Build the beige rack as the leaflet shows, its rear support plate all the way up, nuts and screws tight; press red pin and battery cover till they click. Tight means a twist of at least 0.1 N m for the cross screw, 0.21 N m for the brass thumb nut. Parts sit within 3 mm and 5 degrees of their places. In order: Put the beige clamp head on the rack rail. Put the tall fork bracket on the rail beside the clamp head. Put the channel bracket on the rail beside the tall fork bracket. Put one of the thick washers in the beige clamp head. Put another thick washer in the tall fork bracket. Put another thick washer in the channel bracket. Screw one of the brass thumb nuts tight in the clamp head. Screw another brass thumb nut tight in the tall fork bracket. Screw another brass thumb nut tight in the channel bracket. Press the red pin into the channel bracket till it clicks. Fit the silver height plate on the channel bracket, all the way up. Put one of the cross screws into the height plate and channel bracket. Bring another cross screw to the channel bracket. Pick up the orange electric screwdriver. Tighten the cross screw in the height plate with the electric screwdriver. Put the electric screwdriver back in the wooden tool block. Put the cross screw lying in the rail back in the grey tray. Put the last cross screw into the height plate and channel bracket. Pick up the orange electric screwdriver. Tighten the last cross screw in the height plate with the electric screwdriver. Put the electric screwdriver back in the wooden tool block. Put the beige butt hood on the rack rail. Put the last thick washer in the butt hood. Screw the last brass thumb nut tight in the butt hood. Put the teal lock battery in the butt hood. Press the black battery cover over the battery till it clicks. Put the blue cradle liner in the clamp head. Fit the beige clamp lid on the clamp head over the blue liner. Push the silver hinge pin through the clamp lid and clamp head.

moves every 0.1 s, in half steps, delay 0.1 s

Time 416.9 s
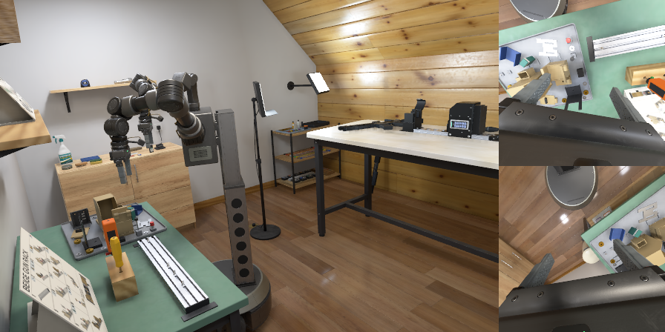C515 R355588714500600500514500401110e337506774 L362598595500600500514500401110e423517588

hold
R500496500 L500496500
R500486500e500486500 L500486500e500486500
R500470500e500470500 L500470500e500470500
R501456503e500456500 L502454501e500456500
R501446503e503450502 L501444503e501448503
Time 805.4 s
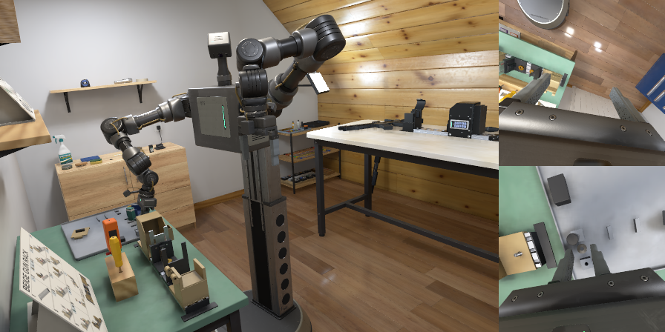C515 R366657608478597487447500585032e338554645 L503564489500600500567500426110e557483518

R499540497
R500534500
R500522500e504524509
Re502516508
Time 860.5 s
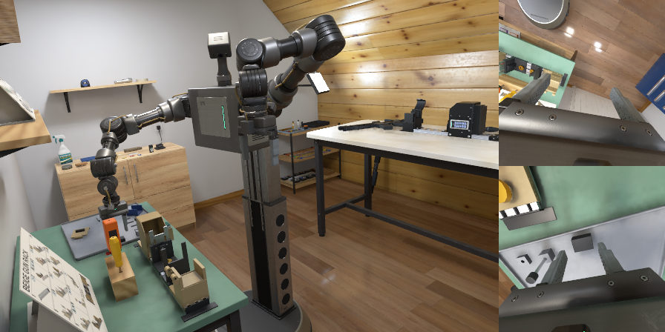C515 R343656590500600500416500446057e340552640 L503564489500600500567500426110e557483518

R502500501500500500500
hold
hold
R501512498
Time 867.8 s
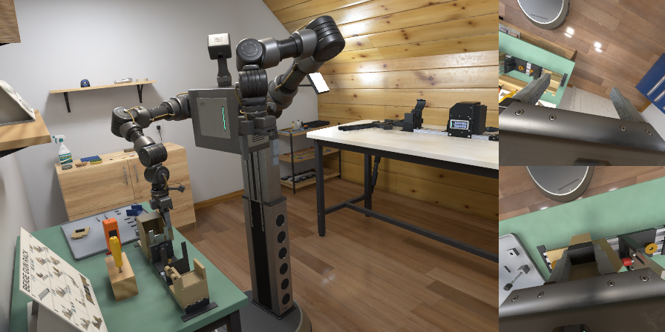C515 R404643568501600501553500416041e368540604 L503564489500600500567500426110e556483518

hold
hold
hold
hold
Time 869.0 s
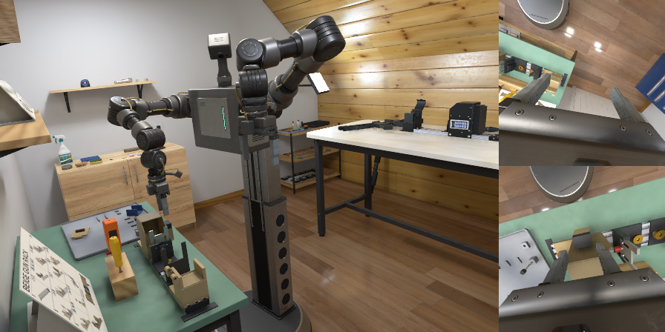C515 R403625568502600502551500414052e366529606 L503564489500600500567500426110e557483518

R462432554502556501500
R453470570502572501500
R449502577502578501500
R450522575502580501500
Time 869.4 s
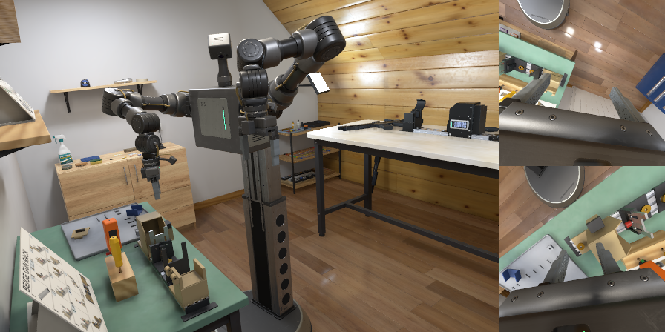C515 R397614579501600501516501401052e357519615 L503564489500600500567500426110e557483518

R448530574502580501500
R451532573502578501500
R451532573502576501500e451524569
R450532575502578501500
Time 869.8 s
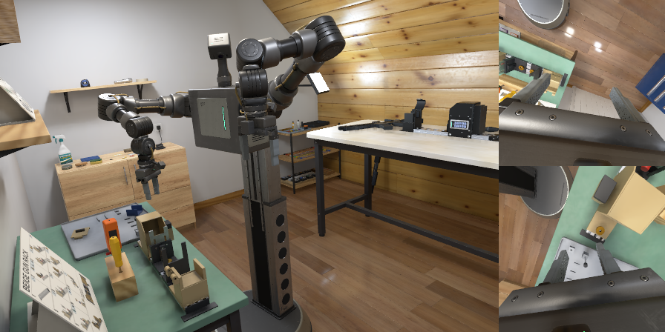C515 R387619593502600501464502407052e346525628 L503564489500600500567500426110e557483518

R450532575502578501500
R451532573502578501500
R451532573501578503500
R451532573501578503500
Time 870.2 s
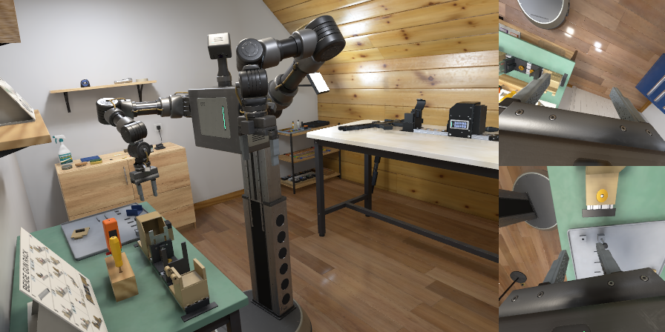C515 R377625607502600501422502437052e338530642 L503564489500600500567500426110e557483518

R451530573501578503500
R451530573500578500500e477522591
R451532573500578500500e479516592
R451532573499576502500e484518596
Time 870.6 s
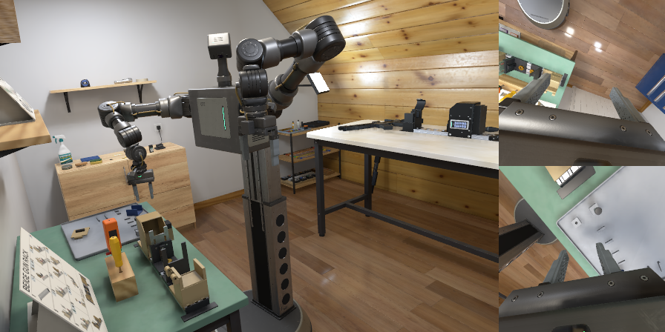C515 R368632621501600501401501485052e332535659 L503564489500600500567500426110e557483518

R451532573501576503500
R451530573502576501500
R451530573502578501500
R451532573500578500500
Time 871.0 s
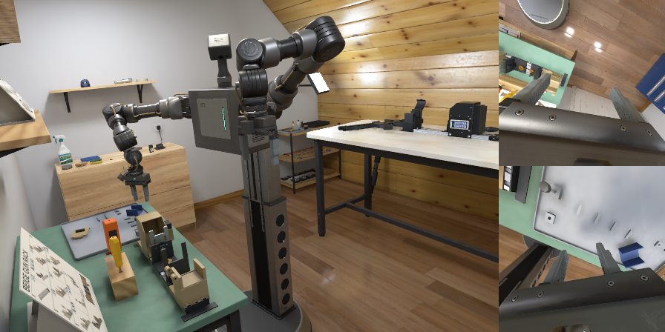C515 R358638635501600501406501535052e330539678 L503564489500600500567500426110e556484519

R451532573499578502500
R449532572501578503500
R448530574501578503500e517508580
R451530573500578500500
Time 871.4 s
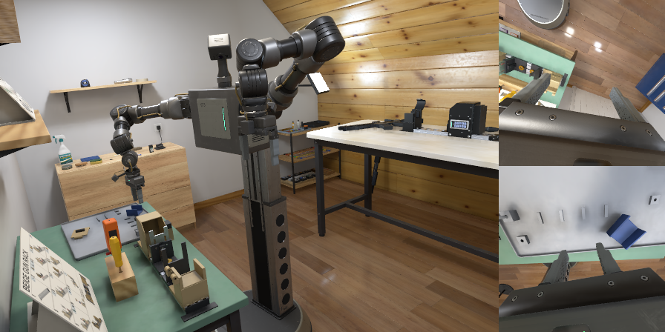C515 R349644649500600501437500578052e332543696 L503564489500600500567500426110e556484519

R451530573500576500500
R454532572500574500500
R455528566499570502500
R461524556499560502500
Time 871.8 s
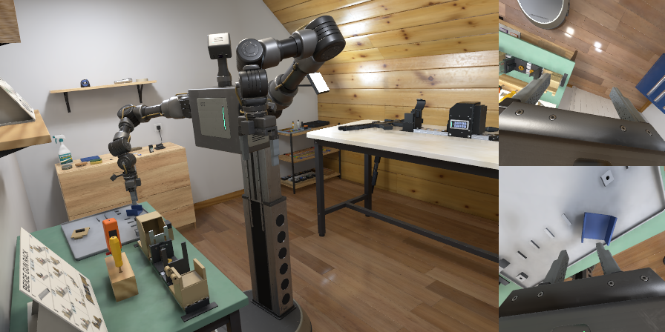C515 R339650663501600500483500599052e336545711 L503564489500600500567500426110e557483518

R470520545502548501500
R481512528500530500500
R492506514500516500500
hold
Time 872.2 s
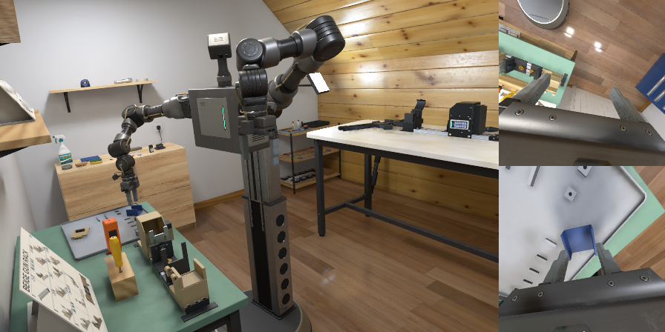C515 R334653670501600500511500599052e339546718 L503564489500600500567500426110e557483518

hold
hold
R500500500500498500468
hold
hold
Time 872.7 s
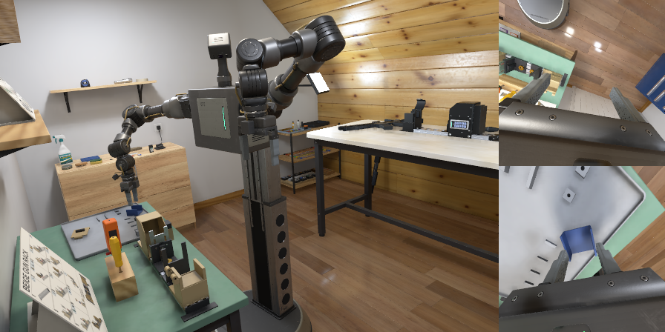C515 R334653671500600500513500599052e339546719 L503564489500600500567500426110e557483518

hold
hold
hold
R500502500
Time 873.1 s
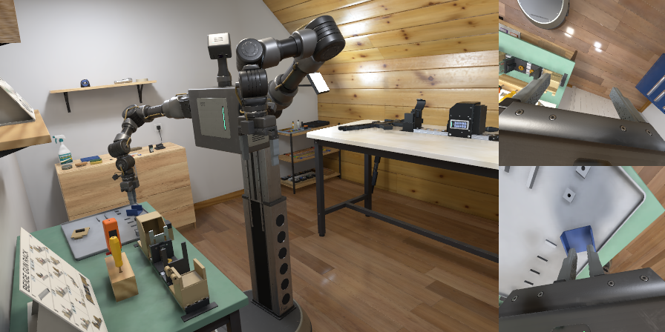C515 R334653671500600500512500599020e339546719 L503564489500600500567500426110e557483518

R500514496
R500528493
R502542492
R500548496501500503500e493520477
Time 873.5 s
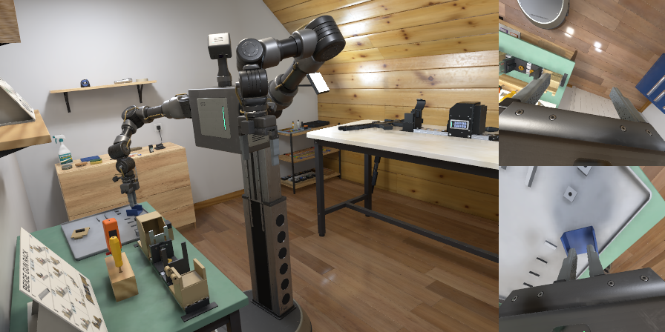C515 R334657670500600500512500599020e338547717 L503564489500600500567500426110e557483518

R501542498e494514480
R500532500e497514486
R500516500e499506495
R500508500e499504497
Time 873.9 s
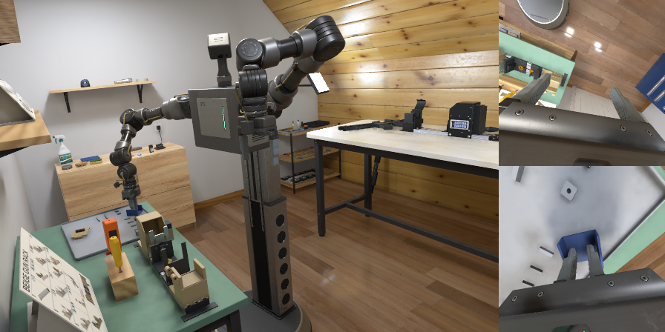C515 R334664669499600500512500599020e337551713 L503564489500600500567500426110e557483518

hold
hold
hold
R502500501500500500524
hold
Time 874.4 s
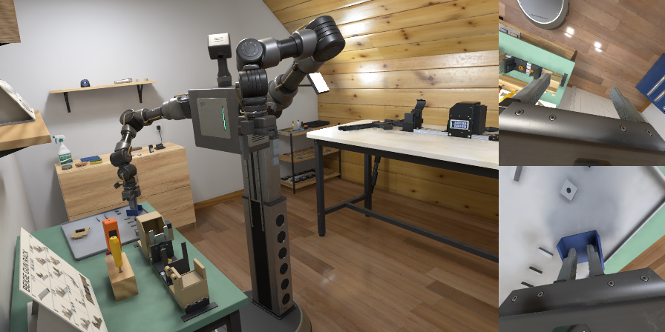C515 R334665669499600500512500599020e337551713 L503564489500600500567500426110e557483518

hold
hold
hold
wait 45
R500488500
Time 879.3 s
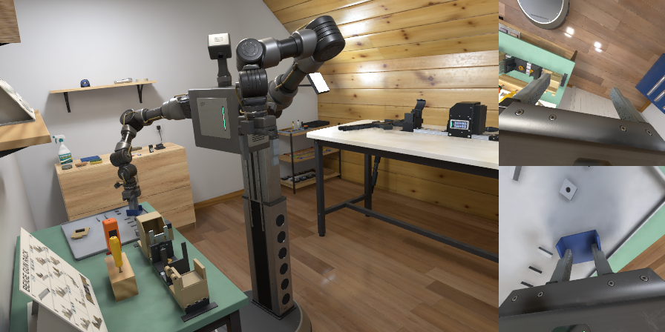C515 R334665669499600500512500599036e337551713 L503564489500600500567500426110e557483518

R500470500
R501446491500506500500
R505426477500516500500
R511418451500534500500
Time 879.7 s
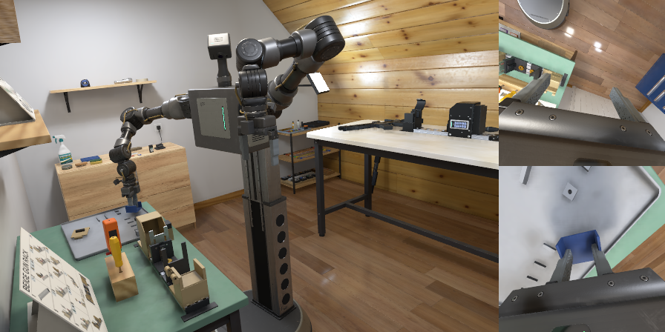C515 R334658669499600500515500599036e338549715 L503564489500600500567500426110e556483518

R518426424501556498500
R524438402501572498500
R526444392501578498500e471480410
R526444392500578500500e475480403
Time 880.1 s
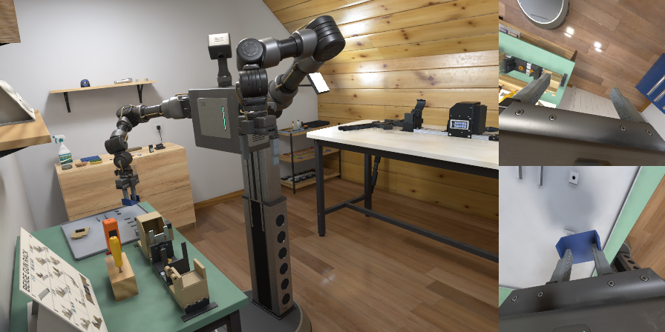C515 R338644654500600500550500587036e335545708 L503564489500600500567500426110e556483518

R527444395500578500500e480478399
R528446396500580500500e484476399
R528444396501580498500e490464393 Le500502500
R527444395501580498500e495456392
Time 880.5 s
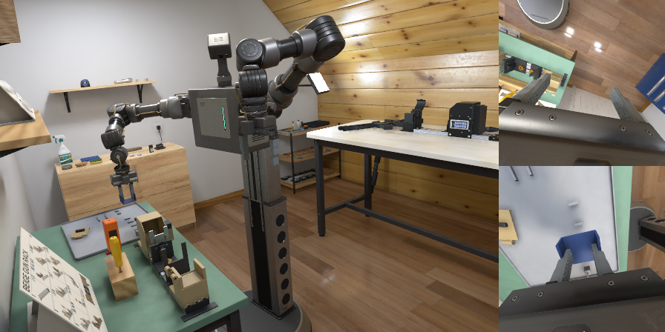C515 R343634634500600500586500550036e331540690 L503564489500600500567500426110e556483518

R525444393500580500500e503448392
R526448396500578500500e510448396
R525448401500574500500e516442400
R520456416500564500500e521450412
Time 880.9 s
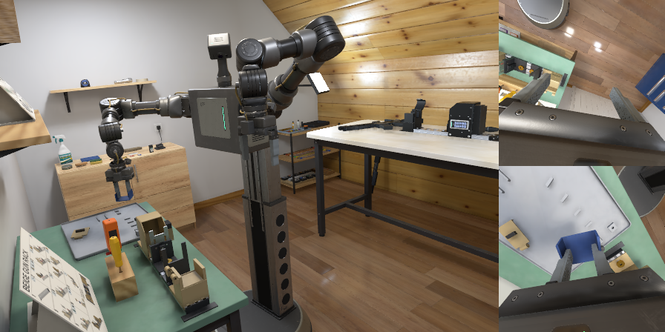C515 R348623614500600501600500501036e331531669 L503564489500600500567500426110e557484518

R517464433500550500500e518460436
R512478458500534500500e511480462
hold
R500498496
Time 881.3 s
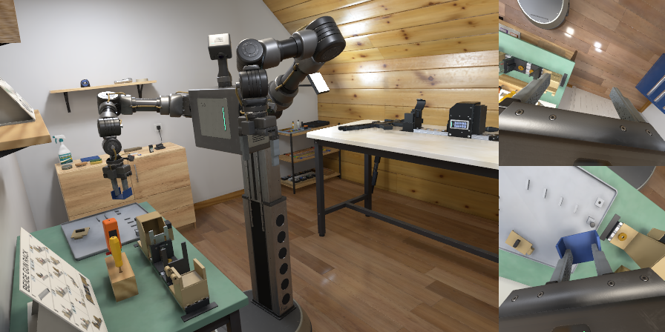C515 R351617602500600501596500470036e334524655 L503564489500600500567500426110e557484518

hold
hold
hold
hold
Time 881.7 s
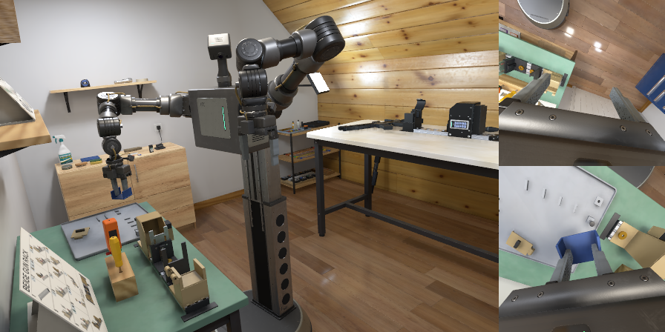C515 R351617602500600501595500470036e334524654 L503564489500600500567500426110e557484518

B500500505
B500500515
B500500527
L504500500 B500500538
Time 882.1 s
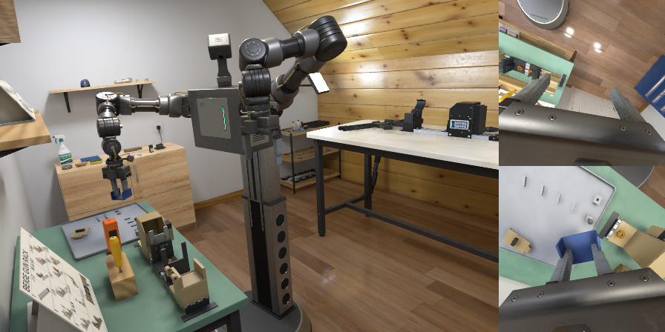C515 R351617600500600501596500472036e334524652 L505564490500600500568500427110e558484519

R504498498 B500500549
B500500558
R502498497 L504500500 B500500566
B500500572
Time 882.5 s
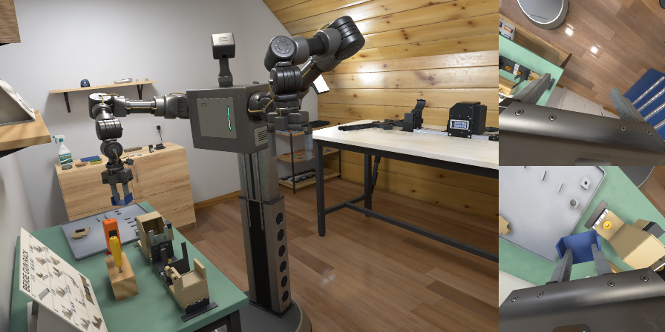C515 R360617580500600501599500487036e334524633 L528564495500600500579500438110e574484531

B500500578
B500500582
B500500584
L502500501 B500500585
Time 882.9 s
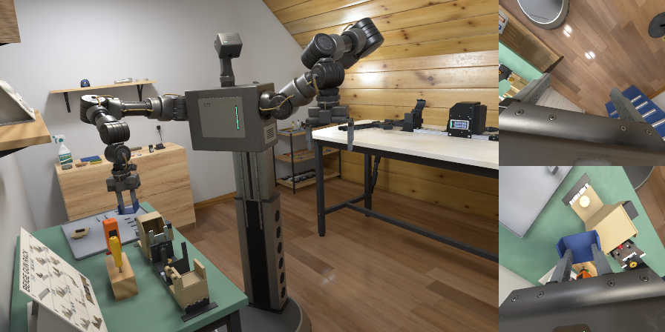C515 R374617558500600501600500506036e340524601 L556564507500600500589500455110e596484553

R502498501 B500500583
B500500582
B500500577
R499500502 B500500571
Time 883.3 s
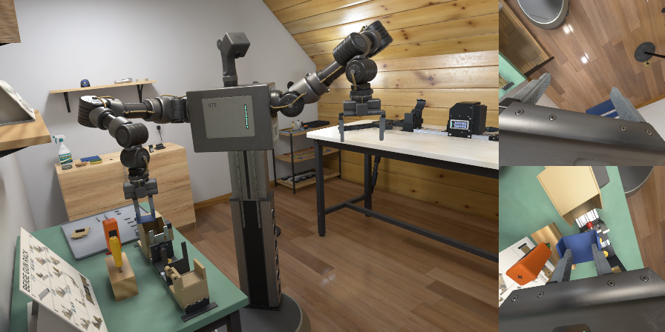C515 R401617532500600501595500532036e354524569 L590564531500600500598500480110e614484583

B500500563
B500500556
B500500547
R497500501 B500500536
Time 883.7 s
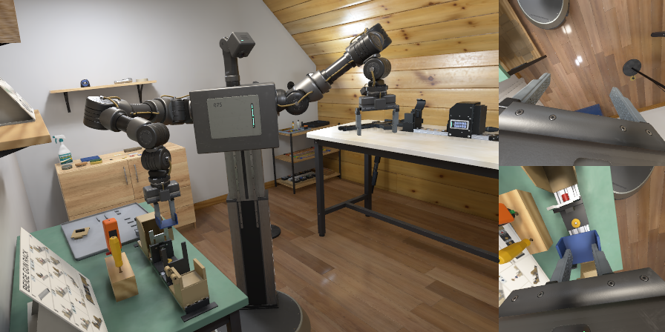C515 R421617520499600501588500548036e370524547 L608564552500600500600500497110e623484609

L497498498 B500500525
B500500514
R495500501 L495500497
L497500498
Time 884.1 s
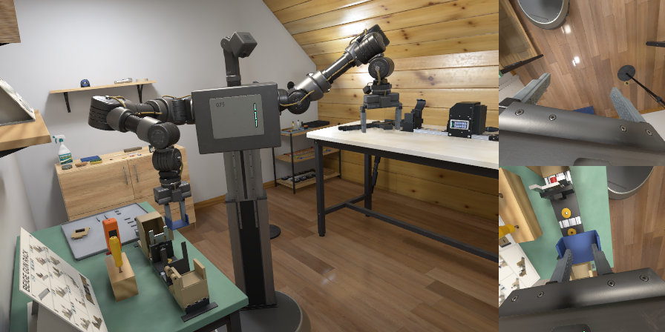C515 R429617517499600501584500554036e378524538 L613564560500600500600500504110e626484620

hold
R500500500
hold
hold
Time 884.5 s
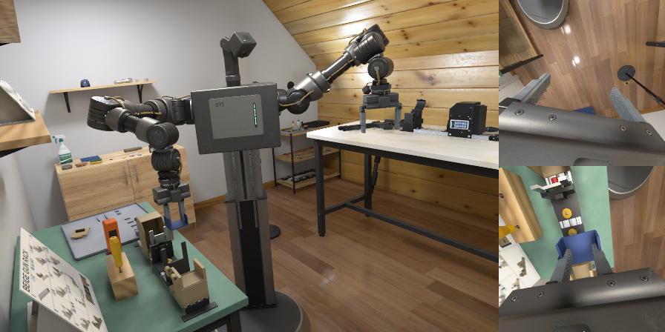C515 R428617517500600501584500554036e378524538 L613564560500600500600500504110e626484620

hold
hold
hold
R505502484
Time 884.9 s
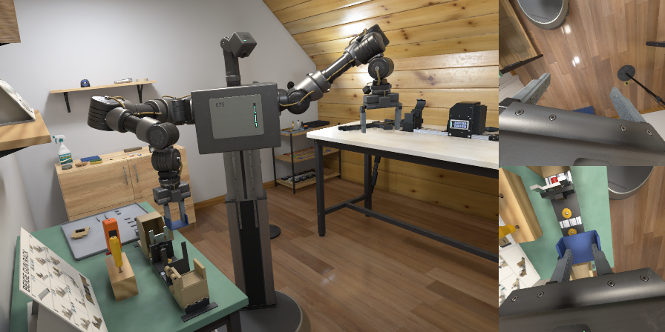C515 R429617517500600501584500554036e378524538 L613564560500600500600500504110e626484620

R512506465
R524510437
R529514417
R535520400
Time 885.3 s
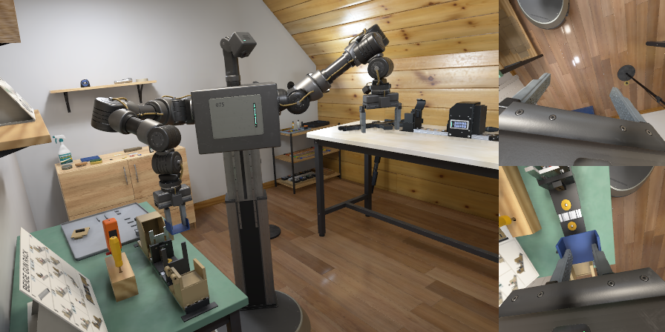C515 R431619509500600501584500554036e382525536 L613564560500600500600500504110e626484620

R536526391
R536536395e603528473
R534544406
R527542425
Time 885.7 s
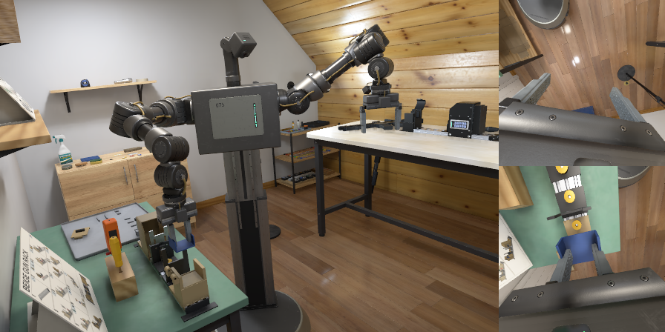C515 R438625489500600502584499553036e399530531 L613564560500600500600500504110e625484620

R520532444
R510518468
R503508488
hold
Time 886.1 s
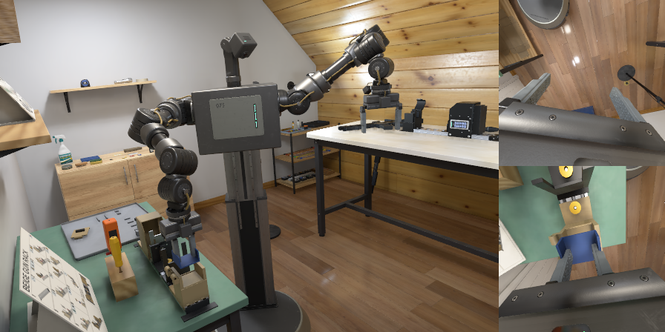C515 R442630479500600501584500554036e414536529 L613564560500600500600500504110e625484620

hold
hold
hold
hold
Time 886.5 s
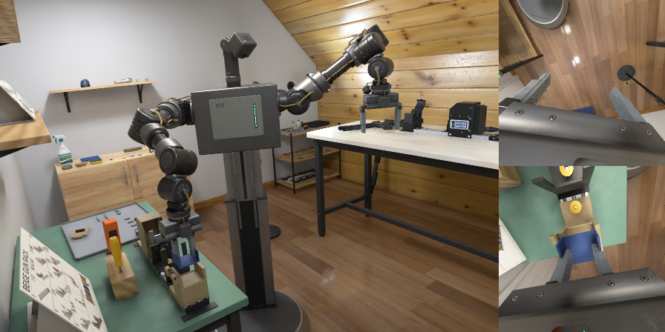C515 R442630479500600501584500554036e414537529 L613564560500600500600500504110e625484620

hold
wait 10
R500500500
R500504500
R501514498500498500500
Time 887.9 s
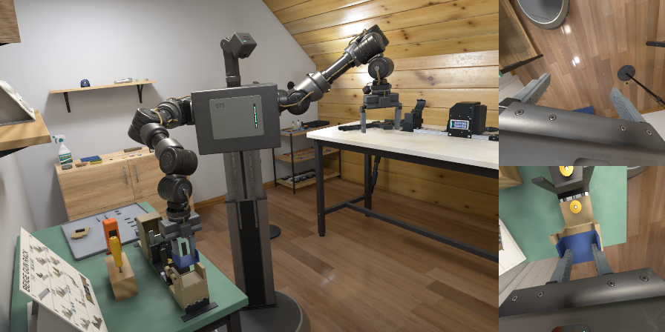C515 R442630479500600501584500554036e414537529 L613564560500600500600500504110e625484620

R502524497
R502526497501498498500
R501524498
R501520498
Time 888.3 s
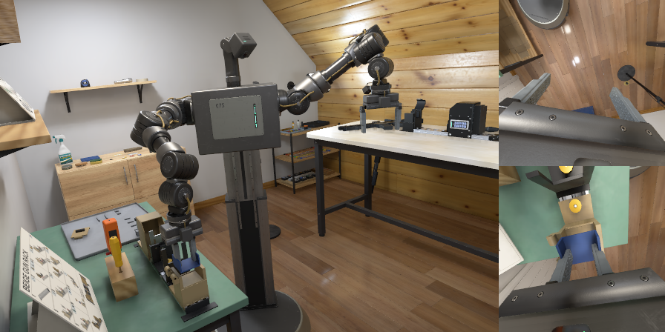C515 R442634479500600501584500554036e416540529 L613564560500600500600500504110e625484620

R500516500
hold
hold
hold
